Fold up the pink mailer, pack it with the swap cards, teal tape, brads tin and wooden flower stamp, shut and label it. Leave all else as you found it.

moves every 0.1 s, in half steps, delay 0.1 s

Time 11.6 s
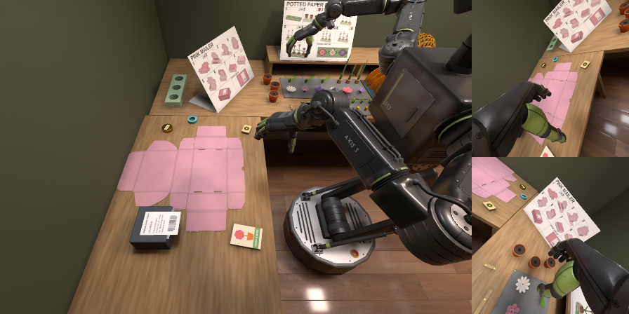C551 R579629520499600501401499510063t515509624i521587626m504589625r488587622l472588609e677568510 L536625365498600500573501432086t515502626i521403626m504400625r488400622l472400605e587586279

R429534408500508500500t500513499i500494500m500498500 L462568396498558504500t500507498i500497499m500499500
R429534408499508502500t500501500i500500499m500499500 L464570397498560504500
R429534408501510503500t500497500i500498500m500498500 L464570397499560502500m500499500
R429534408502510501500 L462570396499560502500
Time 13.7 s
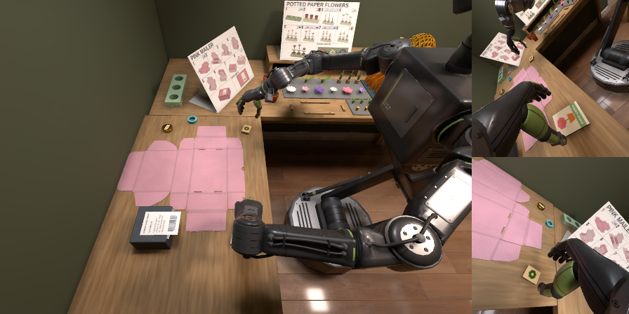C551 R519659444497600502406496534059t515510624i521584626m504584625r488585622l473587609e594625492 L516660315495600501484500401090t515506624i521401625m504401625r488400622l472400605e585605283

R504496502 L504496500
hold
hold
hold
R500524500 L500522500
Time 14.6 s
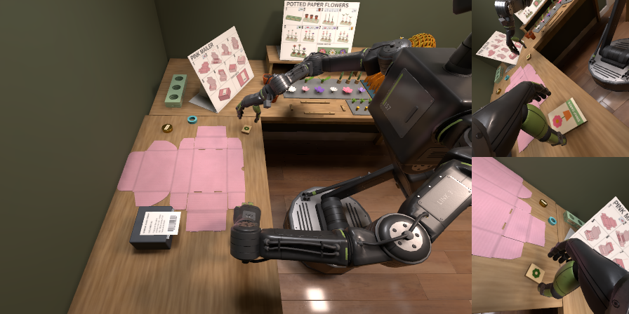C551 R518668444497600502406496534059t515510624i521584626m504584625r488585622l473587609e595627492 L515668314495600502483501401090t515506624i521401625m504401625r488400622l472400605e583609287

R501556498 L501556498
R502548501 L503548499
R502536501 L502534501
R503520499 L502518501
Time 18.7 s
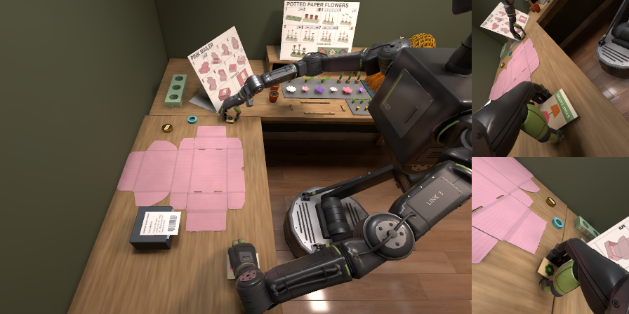C551 R497683461497600500400497509045t515516625i521577626m504576625r487575622l472575610e593626491 L512683292490599496505497400077t515500625i521407626m504407625r487407622l472410609e583615290

Li500499500l500498499
Li500502500
Ll500498499
Li500502500
R502494501i500499500 L504492500i500501500l500499500
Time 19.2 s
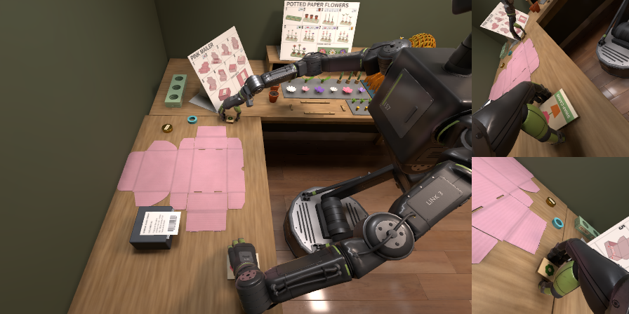C551 R497683461497600500400497509052t515513624i521581626m504580625r487580622l472583609e593626491 L512683292490599496505497400083t515502625i521404626m504405625r487405622l472404606e583615290

R502474501 L504472500
R502452501t500495500i500505500m500506500r500505500l500505500 L501448503t500506500i500494500m500493500r500493500l500496498e514474473
R500436496t500483500i500517500m500518500r500517500l501511498 L492434508t500510498i500489498m500489500r500492500l500492496e502464486
R497432488500498500500t500478499i500524498m500523500r500524500l501517495 L483432514500496500500t500508498r500492500
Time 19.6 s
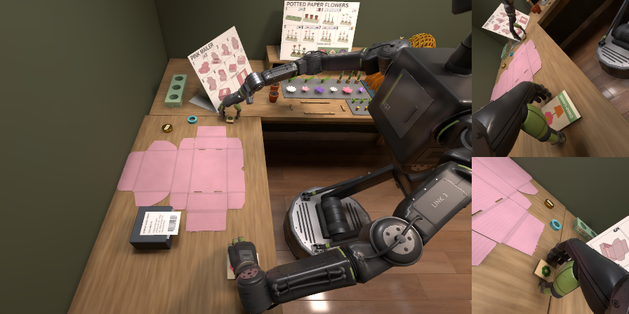C551 R497676461497600501400497509058t515510625i521584626m504583625r487584622l472586609e593623493 L511676292489599496505497400091t515506625i521400626m504400625r487400622l472402606e584610285

R483436473499488502500t500481498i500518498m500519500 L473444527504478502500i500496499r500494500
R468440453498476504500r500509499l500508496 L469460537506460501500
R458448440500468504500r500503499l499505497 L472472540508446501500
R456456437499466506500 L475478542509440504500
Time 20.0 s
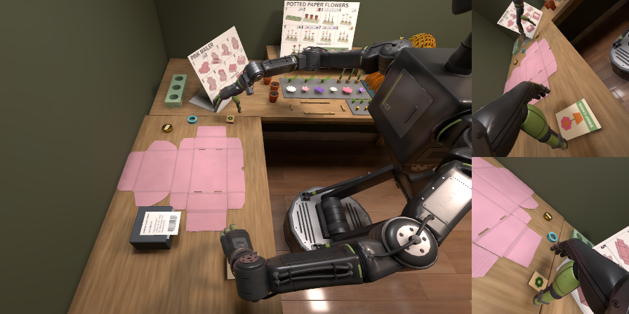C551 R494665456495600500400495500096t515489623i521606624m504605626r487605622l473601604e589620490 L506666297490599497520499402096t515512623i521394624m504394625r487393622l472396602e585607283

R461466444499470506500l499504498 L476482544511436505500
R470474454500478504500 L476484550512436503500e520488478
R484486476501488503500 L472484558512436503500
R496494494499496502500 L469484561509436504500
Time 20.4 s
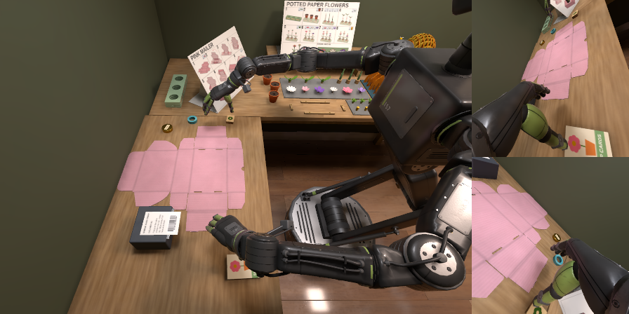C551 R485658443492600499403492478096t515488623i521606624m504606626r487607621l472604603e581617482 L500662306489599499562506421096t515512623i521394624m504394625r487393622l472396602e592606276

L470486559509440504500
R503498503 L470486559509446504500
L470488559510446502500e471494531
L467488560510446502500e464504541
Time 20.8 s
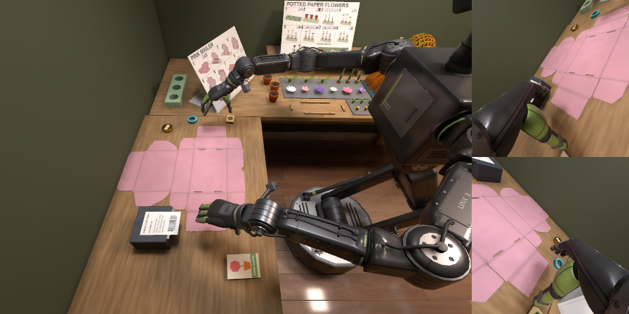C551 R484657443492600498403492477096t515488623i521606624m504606626r487607621l472604602e581617481 L492660321486599501590513459096t515512623i521394624m504394625r487393622l472396602e588601279

L474490545507460503500
L487492520503480503500
hold
hold
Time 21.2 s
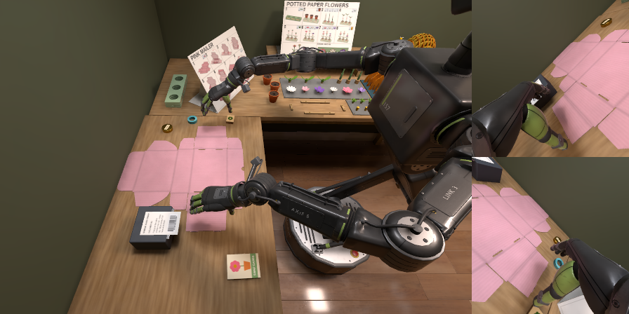C551 R484657443492600498403492477096t515488623i521606624m504606626r487607621l472604602e581617481 L487658328485599502597516482096t515512623i521394624m504394625r487393622l472396602e584601284

hold
hold
hold
Lt507498501i500497499m500499500
Lt536474501i501491496m500490499r500497499
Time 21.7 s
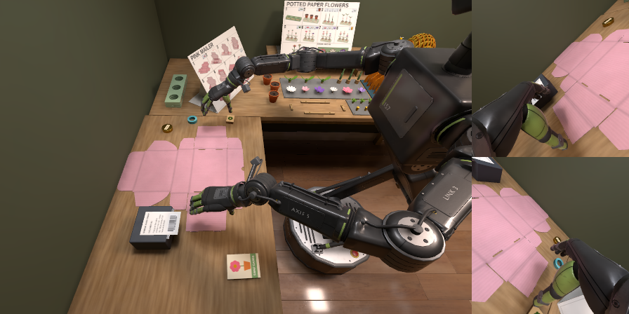C551 R484657443492600498403492477096t515488623i521606624m504606626r487607621l472604602e581617481 L488658328484599502597516482096t515512623i521394624m504394625r487393622l472396602e584601283

Lt557443488i503476486m500479495r499485494l497496497
Lt549419467i505471479m501462483r497477489l493491494
Lt509414454i505473478m501469484r496473483l490485487
Lt484439463i503484485m501479485r497481486l491484485
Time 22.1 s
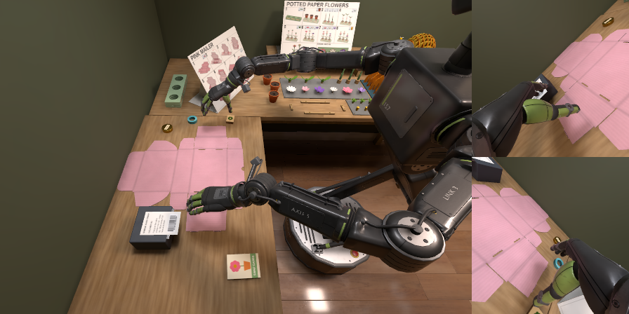C551 R484657443492600498403492477096t515488623i521606624m504606626r487607621l472604602e581617481 L488658328484599502597516482072t574458611i524374613m504369619r486378616l469393601e584601283

Lt481471482i501495495m500491491r498490491l495493493
Lt489491496i501497497m500498497r499494494l498497497
Lt497504507i501506505m500527518r500509506l500502502
Lt491511514i502515512m500584517r503558520l503527515
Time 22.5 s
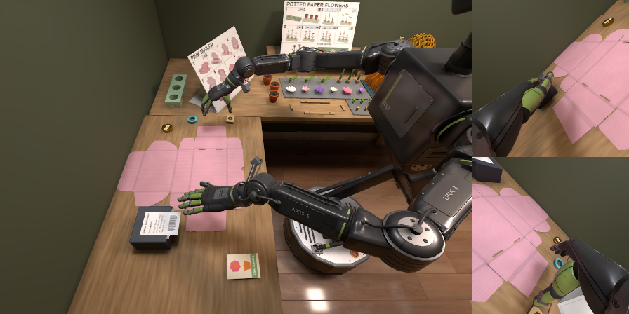C551 R484657443492600498403492477096t515488623i521606624m504606626r487607621l472604602e581617481 L488658328484599502597516482029t560399576i526362603m505348604r483358601l461380589e584601283

Lt483517516i502524516m501605475r507598493l512568506
Lt477517511i502517510m501573443r507585450l516577471
Li501511506m501525448r505541441l510549453
Lt491506501i500507503
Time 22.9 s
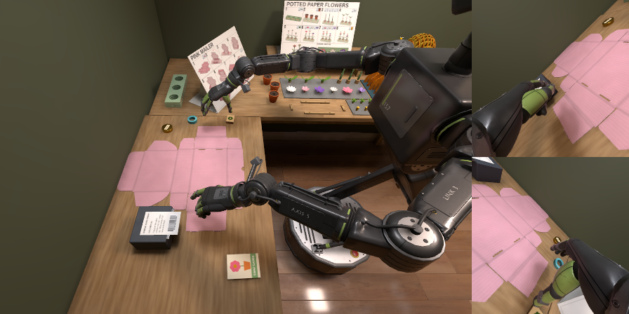C551 R484657443492600498403492477096t515488623i521606624m504606626r487607621l472604602e581617481 L488658328484599502597516482000t538417594i529385619m505459578r490462579l474461581e584601283

Lm500500493l503500487
Lt500502500m500500497r500499497l501499494
Rt501500500i500501500 Lt500501500
Rt518510503i500507497m500504499r500501500 Lt500501500l500499497
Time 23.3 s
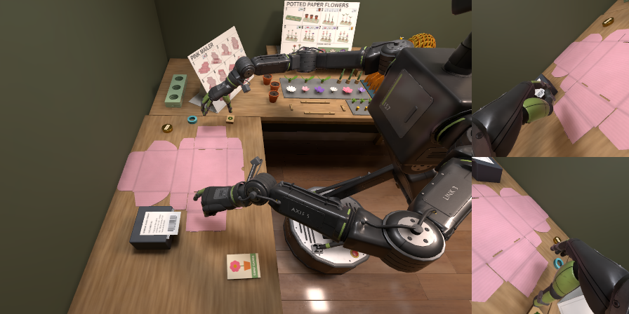C551 R484657443492600498403492477096t515488623i521606624m504606626r487607621l472604602e581617481 L488658328484599502597516482000t533421594i529390621m506460565r490463560l478464557e584601283

Rt549540496i502517492m500517496r500509497l499502499
Rt558570478i504531479m501531489r498521491l495508495
Rt534587459i505529478m501537481r497526486l491514489
Rt492578456i503518484m501524486r496526482l490514487
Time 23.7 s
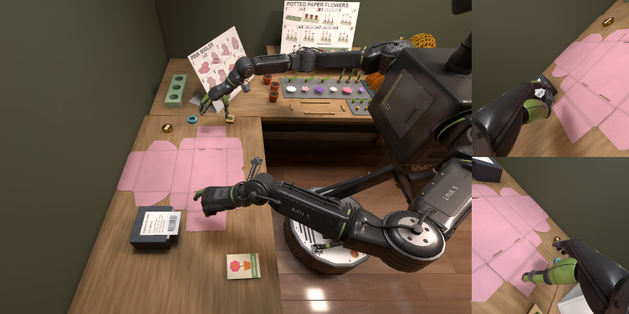C551 R484657443492600498403492477083t565525619i523623616m504625621r487617618l470607601e581617481 L488658328484599502597516482000t533422594i529390621m506460564r490462559l478463555e584601283

Rm500512490
Rt482519490m500504495
Rt495502501i501500500m500491507
Rt495493510i502490508m500442521r502468519l501490507
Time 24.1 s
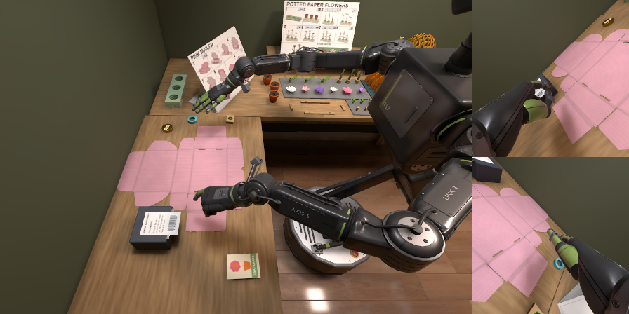C551 R484657443492600498403492477027t559602576i526638604m504650605r483643600l461620589e581617481 L488658328484599502597516482000t533422594i529390621m506460564r490462559l478463555e584601283

Rt489486515i503480514m501399495r505415512l507451516
Rt480481514i503483511m501409451r507400468l515421491
Rt480486507i502489506m506454442r505436440l515435457
Rm501493467r503481453l513471454
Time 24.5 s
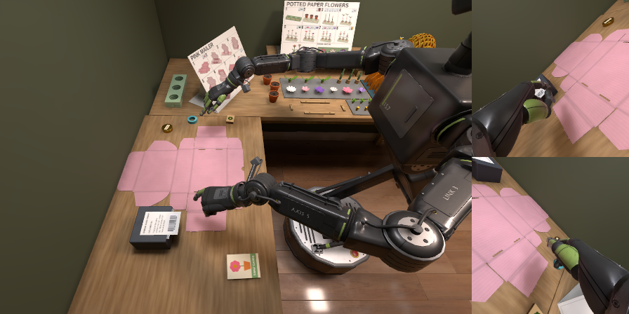C551 R484657443492600498403492477000t542586593i529615620m507541585r489542593l470549594e581617481 L488658328484599502597516482000t533422594i529390621m506460564r490462559l478463555e584601283

Rt494498499i500499500m499500489
Rt499497501i500501499m499500496r500500496
R498508499t500499500i500501499r500501496l500501496 L498508499
R481544498t500499500 L483546499
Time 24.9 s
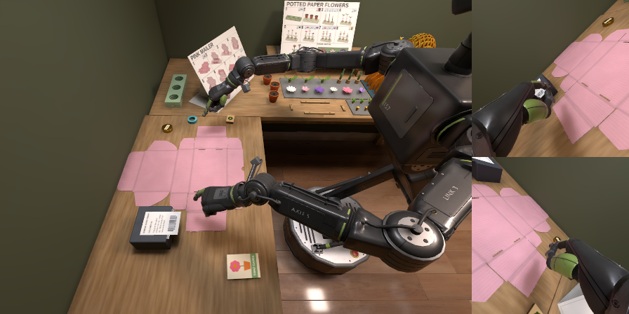C551 R484657443492600498403491477000t533580594i529608623m505540565r490537561l478536557e581617481 L487658328484599502597516482000t533422594i529390621m506460564r490462559l478463555e584602284

R464580497t500498501 L465582500
R455590498i500503498 L458590501
R452578499 L457580499
R461564498501502507500 L461564498
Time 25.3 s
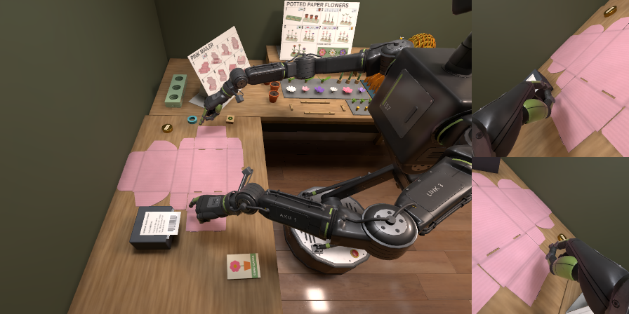C551 R477672442493600498403492477000t533578595i528607624m505540564r491538559l478537554e577621471 L481672328485599503597515482000t533422594i529390621m506460564r490462559l478463555e580609292

R469552495504506515500 L467548501
R480542496504508515500 L480534502
R495530496504508511500 L495528502500500500500
R509516500503502503500 L507518499
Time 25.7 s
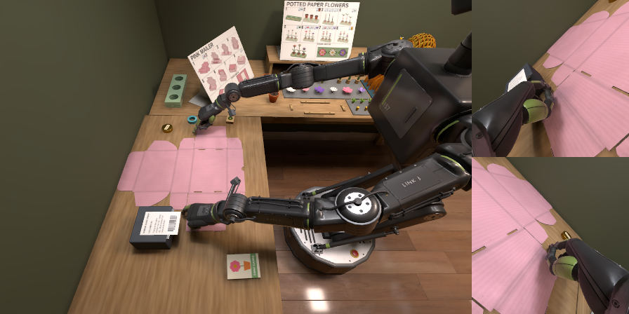C551 R469686441486599500403486480000t533578595i528606624m505540564r491538559l478537554e573623455 L473685328485599503597515482000t533422594i529390621m506460564r490462559l478463555e575619309

R520504504498496495500 L520506500
R531496505497494492500i501503498 L534502502e512488457
R545498502498496495500i501503498e525514563 L545502502e515480445
R555502500499498497500i501503497e532516575 L552500501
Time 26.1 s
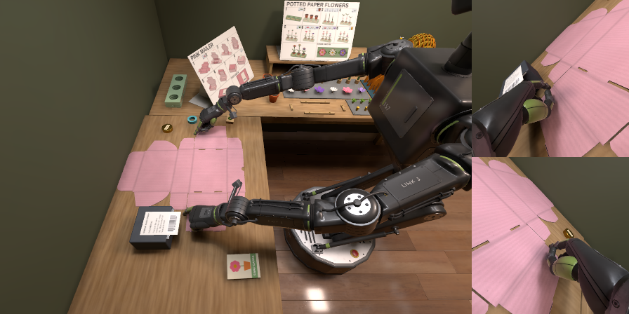C551 R473687442488599499403488478000t533578595i528607624m505540564r491538559l478537554e576625463 L477687328484599503597516482000t533422594i529387620m506460564r490462559l478463555e577616301

R559502500i501504497 L556500503i499504502
R559502500499500497500i501502497 L558500502i499505502
R559500500i501501497 L558500502
R557498499i500499498 L558502502i500506502
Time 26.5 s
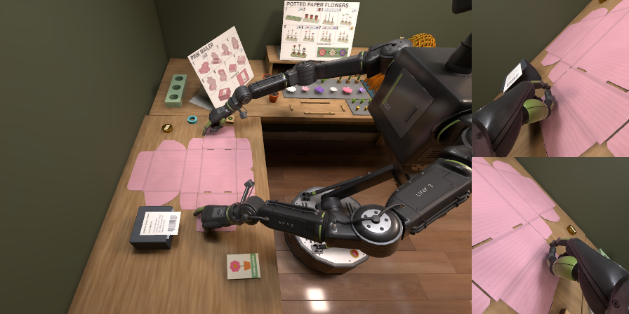C551 R483687442488599499403489478000t533578595i529612620m505540564r491538559l478537554e583628475 L486687328484599503597516482000t533422594i528388620m506460564r490462559l478463555e582615292

R557498499i500502498 L558502502
R556498501i500500501 L556500501
R556500501i500498503 L556502501i500505502
R555500500 L556500501i500505502e526500470
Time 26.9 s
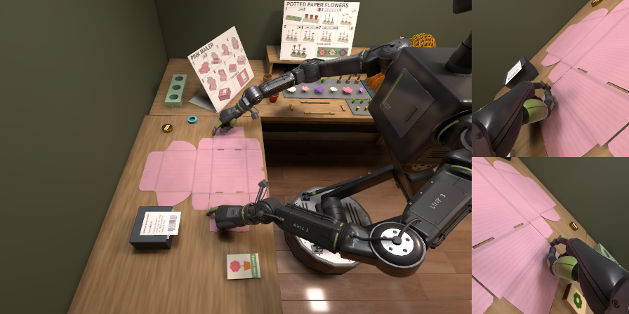C551 R497687442488599499403488478000t533578595i529614618m505540564r491538559l478537554e593631487 L498687328484599503597516482000t533422594i528389621m506460564r490462559l478463555e590616281

R556500501i499496503 L556500501500500500500i500505502e525498472
R556502501i500497502 L556502501
R556502501i499495502 L556500501
R555502500i500495502 L556500501
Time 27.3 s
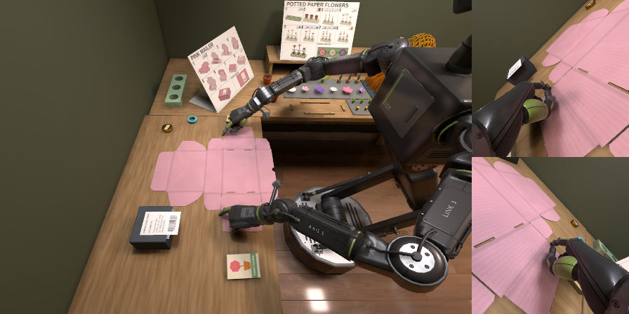C551 R507687442488599499403488478000t533578595i529614620m505540564r491538559l478537554e598631492 L508687328483599503597517482000t533422595i529391622m506460564r490462559l478463555e595616276

R556502501i500494502 L556500501
R556504501i500494502 L556500501
R555504500i500494502 L556500501
R548504501i500494502 L550500500i501503501
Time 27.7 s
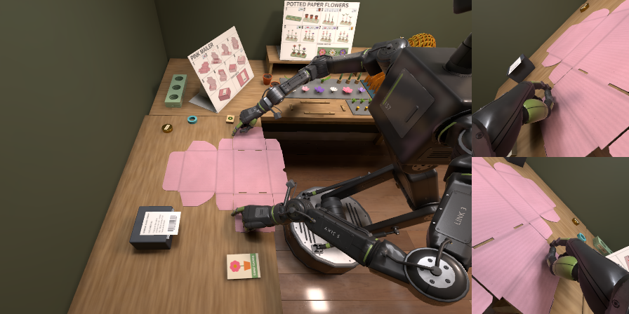C551 R518687442487599499403487478000t533578595i529611621m505540564r491538559l478537554e606632498 L519687329484599503597517482000t533422595i529391622m506460564r490462559l478463555e601617271

R528504501 L530500500
R511504500 L513500501
hold
Li500502501
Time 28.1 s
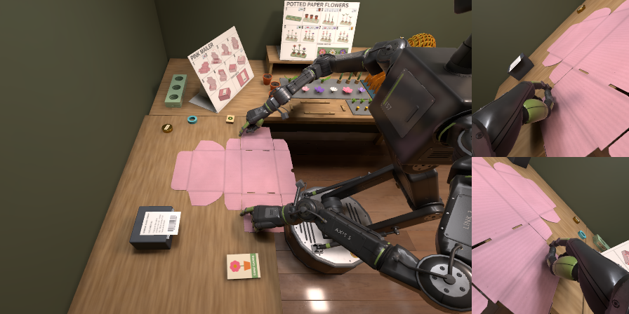C551 R524687442487599499403487478000t533578595i529609622m505540564r491538559l478537554e610632500 L525687329484599503597517482000t533422595i529391622m506460564r490462559l478463555e605617269

R500500500 L507492510
R496494500i499497501 L513466541501500503500i499502500
R490490502501498498500e487488501 L520446574501500507500e478500516
R487488505499494502500 L528454600500498509500i500498499e467516529
